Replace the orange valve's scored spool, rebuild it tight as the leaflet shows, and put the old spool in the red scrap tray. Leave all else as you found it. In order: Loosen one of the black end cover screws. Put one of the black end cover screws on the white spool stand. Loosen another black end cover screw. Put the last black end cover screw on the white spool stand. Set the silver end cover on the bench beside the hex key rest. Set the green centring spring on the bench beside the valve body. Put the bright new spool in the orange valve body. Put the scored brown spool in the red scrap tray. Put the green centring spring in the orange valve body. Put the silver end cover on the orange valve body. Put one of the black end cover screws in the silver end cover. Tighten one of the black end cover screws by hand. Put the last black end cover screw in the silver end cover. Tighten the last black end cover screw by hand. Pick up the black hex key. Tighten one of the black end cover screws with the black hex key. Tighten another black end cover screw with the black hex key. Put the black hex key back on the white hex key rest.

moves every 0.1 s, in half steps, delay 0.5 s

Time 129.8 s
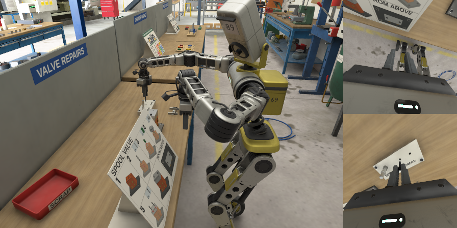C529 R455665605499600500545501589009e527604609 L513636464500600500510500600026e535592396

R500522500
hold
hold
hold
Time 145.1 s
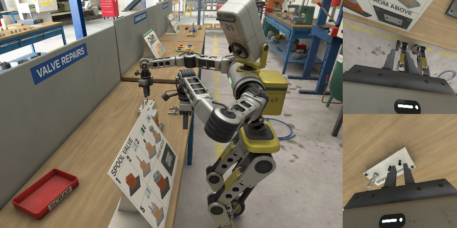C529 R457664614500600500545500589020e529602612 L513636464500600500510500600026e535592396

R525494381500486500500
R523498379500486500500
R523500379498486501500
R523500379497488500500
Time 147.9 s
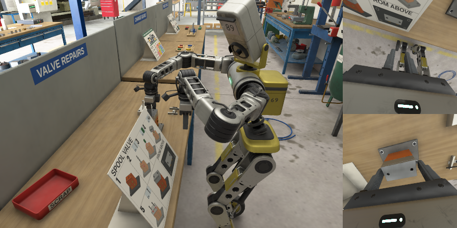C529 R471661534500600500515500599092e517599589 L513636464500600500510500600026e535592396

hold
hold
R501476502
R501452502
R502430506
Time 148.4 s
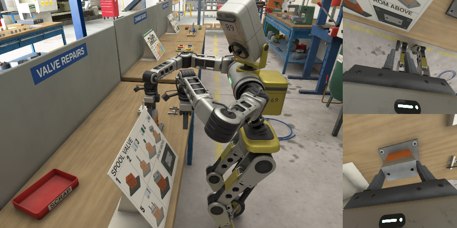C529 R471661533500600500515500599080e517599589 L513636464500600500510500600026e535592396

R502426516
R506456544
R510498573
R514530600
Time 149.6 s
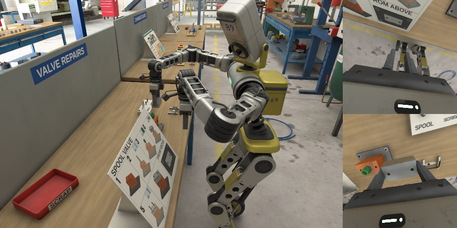C529 R477657568500600500515500599080e532599615 L513636464500600500510500600026e535592396

R503570528
R502562509
R500544500
R500528500
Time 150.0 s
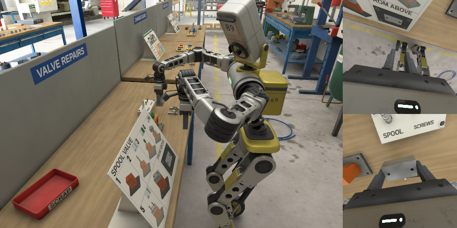C529 R481667590500600499515501599080e543602626 L513636464500600500510500600026e535592396

R500518500
R500508500
hold
hold
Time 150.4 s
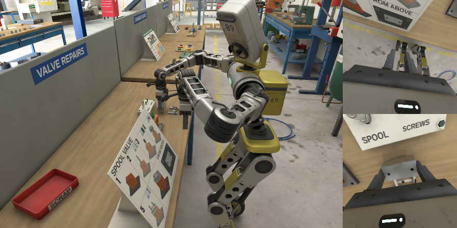C529 R481681594500600500515500599080e543608626 L513636464500600500510500600026e535592396

R500502500500500500514
hold
hold
hold
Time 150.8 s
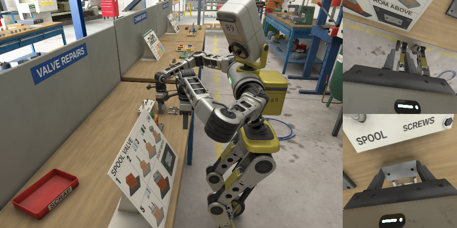C529 R481683594500600500516500599080e543609626 L513636464500600500510500600026e535592396

R502488499
R502464499
R498432497
R497400492
R497384472500500500460e495452496 Le500498500
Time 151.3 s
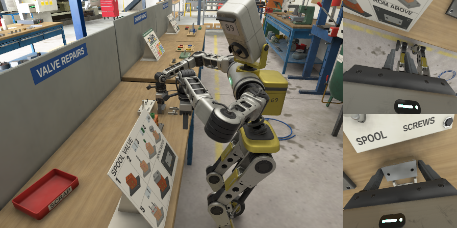C529 R481683594500600500516500599094e543609626 L513636464500600500510500600026e535592396

R493388448500500500460e478452481
R488410418500500500460e459460463
R484440394499500498473e448470449
R482466378
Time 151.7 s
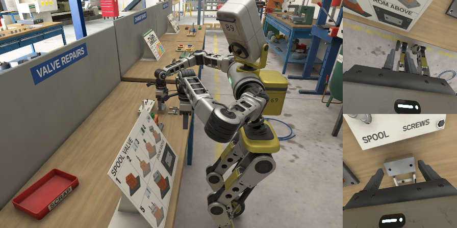C529 R481673593500600500516500599094e544604627 L513636464500600500510500600026e535592396

R480486372
R482498371
R482500371500500500500
R483504382
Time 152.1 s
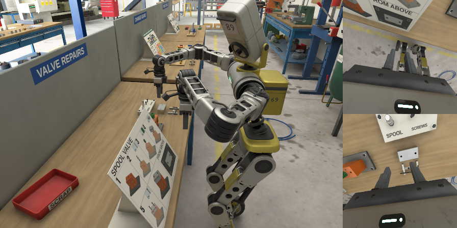C529 R479651580500600500516500599039e537595620 L513636464500600500510500600026e535592396

R486510403
R490522434
R496532468
R497530490
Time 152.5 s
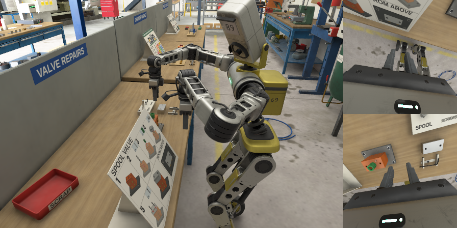C529 R474648552500600499516500599035e523594602 L513636464500600500510500600026e535592396

R499516498
hold
hold
hold
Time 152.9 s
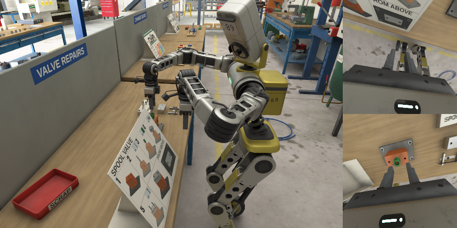C529 R472651534501600500516500599035e517596589 L513636464500600500510500600026e535592396

R500504500501500502497
R500512500
R502526499
R500536500
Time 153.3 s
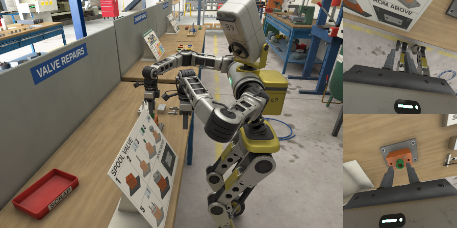C529 R471655534500600499516501599035e517597589 L513636464500600500510500600026e535592396

R500532500
R499520498
R499508498
hold
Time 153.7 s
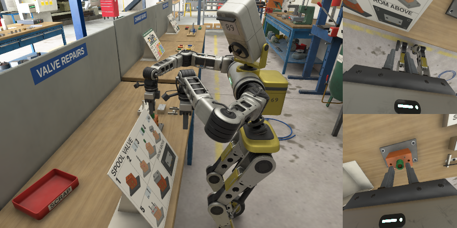C529 R472657533499600500516500599032e517598589 L513636464500600500510500600026e535592396

hold
R501500502500498500478
hold
R500500500
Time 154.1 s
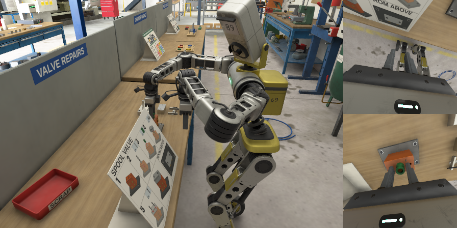C529 R471662533500600500516500599032e517601589 L513636464500600500510500600026e535592396

hold
hold
hold
R500476500
R501452502
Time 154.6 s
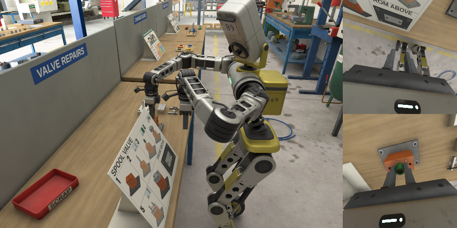C529 R471662533499600500515500599022e517601589 L513636464500600500510500600026e535592396

R502436509
R505442524
R511480547
R517528572e525504562
R520558593
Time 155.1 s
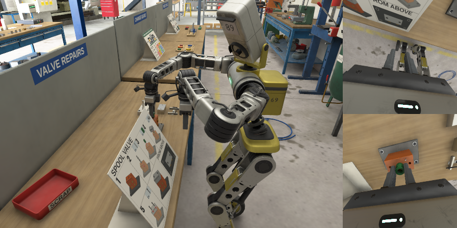C529 R471657533499600500515500599022e517598589 L513636464500600500510500600026e535592396

R520566603
R522568599
R521568587
R514574557
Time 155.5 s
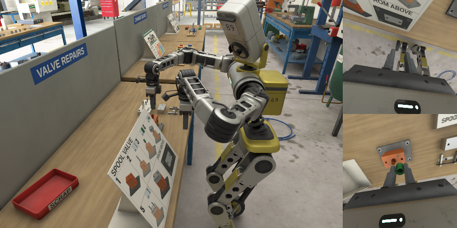C529 R474653543499600500515500599022e521596598 L513636464500600500510500600026e535592396

R505580529
R500568510
R500550503
R500532500
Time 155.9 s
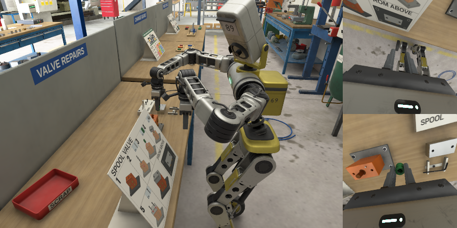C529 R479668564499600500515500599022e530602614 L513636464500600500510500600026e535592396

R500520500
R500510500
hold
hold
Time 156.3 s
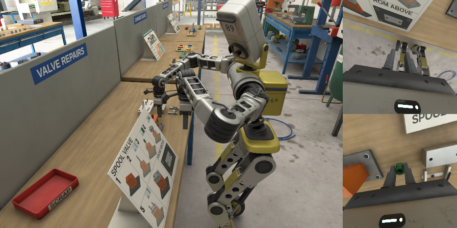C529 R480682568500600500515500599022e531609615 L513636464500600500510500600026e535592396

R502502499500500500512 L486504521503508508500
R502498499 L471508545511518517500
R500478500 L451514575517530529500
R498448501 L437518599523540540500
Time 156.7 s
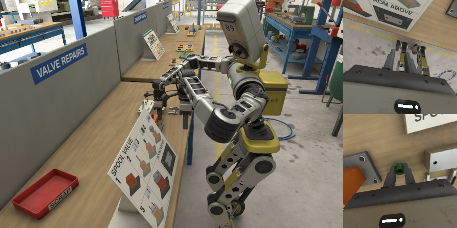C529 R480685568499600500515500599022e531610614 L513636464500600500510500600026e535592396

R497412502500502500500 L429516615525546546500
R490390507500504500490e501446504 L427516619526548548500
R465390524500512500500 L428516620528550549500
R440410546500520497500 L430516619528550549500
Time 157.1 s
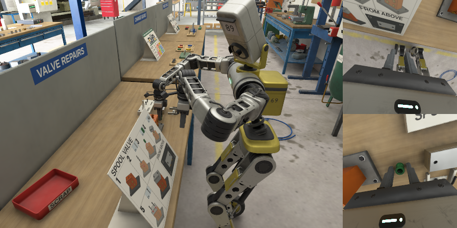C529 R480683568499600500515500599034e531609615 L507637473488599508523495597026e530593399

R416446564500526497500 L432520615527546545500
R405476573500530500500 L436524607523540540500
R413500567500528500500 L447540588517528529500
R430512553501522502500 L457552568511516517500e476542544
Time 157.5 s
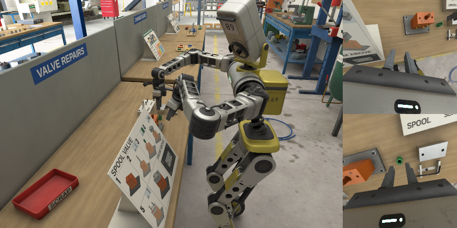C529 R476662570499600500519500598024e532599616 L492641498464586535557491581026e521598408

R457526533501514502500 L468548544e481528537
R479534516501506502500 L481534525
R494524505 L491518512
hold
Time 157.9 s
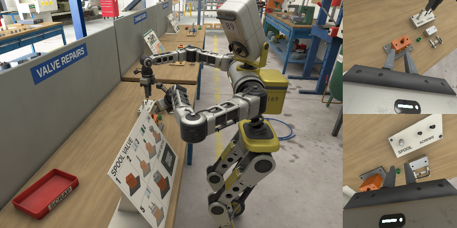C529 R458654585501600499539500592024e526598608 L479647521456567559580499560026e514609417

hold
hold
hold
L500504503501502502496
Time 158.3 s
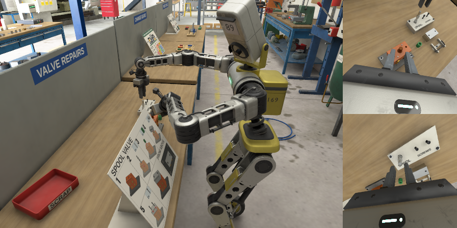C529 R452660589500600500545500590024e523601603 L475655528456565562581500558026e512613423

R500502500500500500497 L499510508
R500506500500502500497 L498510507
R501514502 L496508508
R501526502 L489516516
R500534500 L484524525
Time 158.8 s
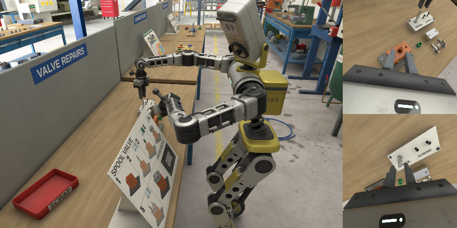C529 R452660589500600500545500590024e523601603 L475655528456564563582500558022e512614423

R498532501 L486522521
R500520500 L490514513
R500508500
hold
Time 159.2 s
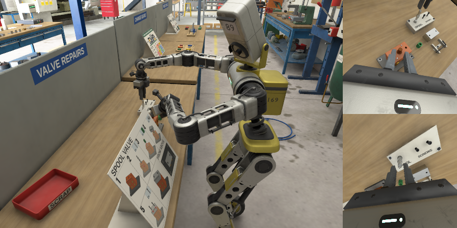C529 R453663589500600500545500589021e523603603 L473658531456564563582500558022e511615426

hold
L500500500
R502500499500500500479 L500500500500500500478
hold
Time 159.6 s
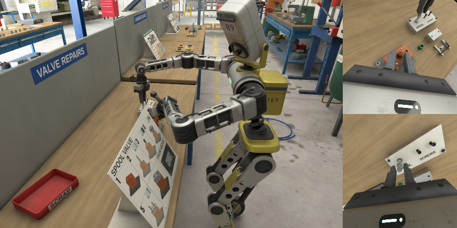C529 R452668590500600500545500589021e523605603 L471661534456564563582500557022e510617429

R500500500
hold
hold
hold
L500478500
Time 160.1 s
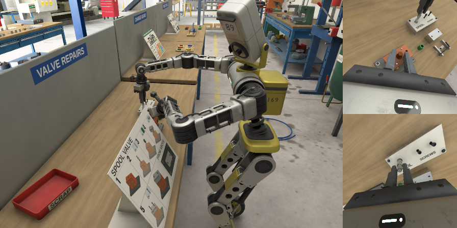C529 R452668589500600500545500589011e523605603 L471661534456564563582500557011e510618429

L500454500
L500428500
L500412500e495444494
L502404499e496440495
R500496500 L507410492499498498500e498444494
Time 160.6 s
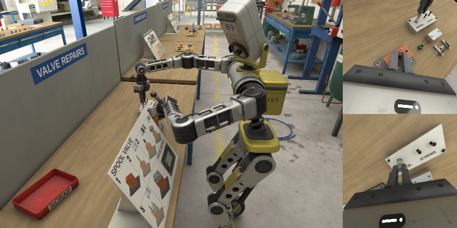C529 R452668589500600500545500589011e523605603 L471660534456564563582500557011e510617429

R500478500 L519436468494490489500
R500452500 L532462443490480480500
R502418496 L547486416485472474500
R504394489 L558502398483466468500
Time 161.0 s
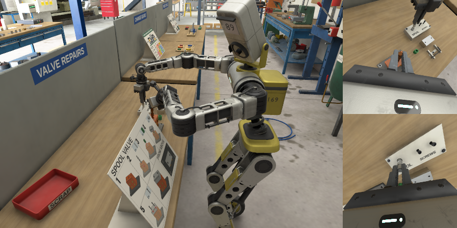C529 R452668589500600500545500589011e523605603 L471642534456564563582500558011e509606428

R511388469 L565508387480464465500e534474449
R521398441 L568510385479462463500e538472448
R530428414e502456489 L569510387478462461500e540478450
R537458394 L569508387478462461500e541488451
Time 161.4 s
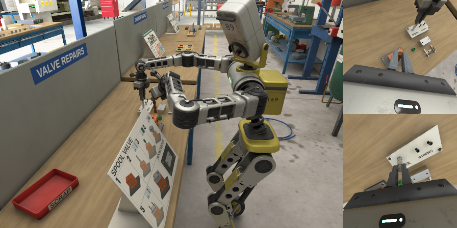C529 R452658589500600500545500589011e523600603 L478632522457574552573495568011e511597422

R540482384 L569508387478462461500e545490450
R542492380 L569508387479462463500
R543496382 L565506395480464465500
R541496386 L560504407481468469500
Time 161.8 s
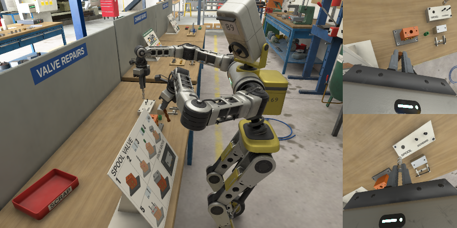C529 R456637577499600500545500589011e524590602 L492634498468590529550490586011e519592411

R535500400 L543502432486476475500
R528506418 L528502458491484484500
R517518449 L514502479
R507528477
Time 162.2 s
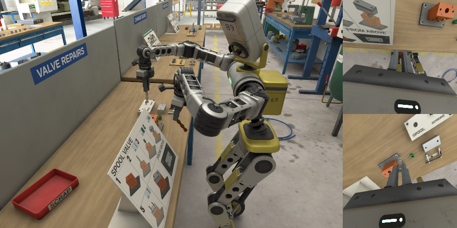C529 R465634552500600501545500589011e522587596 L506635474488599509522494597011e530591400

R502520493
R502506499
hold
hold
